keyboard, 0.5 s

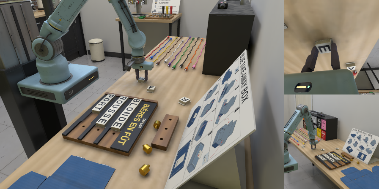R -35 451 980, 0 100 0, -94 0 34, 36. Base. Camera 473, -2 49 87, 100 4 0

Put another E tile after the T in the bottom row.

> x36
